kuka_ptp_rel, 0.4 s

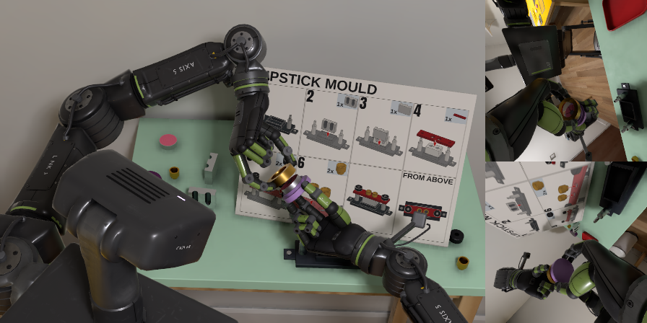R joints 71 66 -77 117 -10 29 -100, 431 -72 201, 4 82 58, 25 55 -80, 50, tips 16 14 124, 24 78 125, 7 78 125, -10 43 56, -22 42 51. L joints 98 17 -72 67 -39 103 31, 433 -31 227, -3 -79 -61, 94 -23 25, 45, tips 16 -16 124, 24 -76 126, 6 -76 125, -10 -43 56, -22 -42 51. Torso joints 317. Base. Camera -402 -402 1152, 63 33 -70, 48 -88 2

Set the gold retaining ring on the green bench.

R: GRIP(34.6)
L: PTP_REL {A1 11.82, A2 -0.28, A3 -12.10, A4 4.96, A5 -8.23, A6 4.38, A7 -24.86}
L: GRIP(29.8)
L: SET_thumb({thumb_x -1.3, thumb_y 4.0, thumb_z 0.7})
L: SET_index({index_x 0.3, index_y -1.0, index_z 0.5})
L: SET_middle({middle_x 1.0, middle_y 0.0, middle_z 0.0})
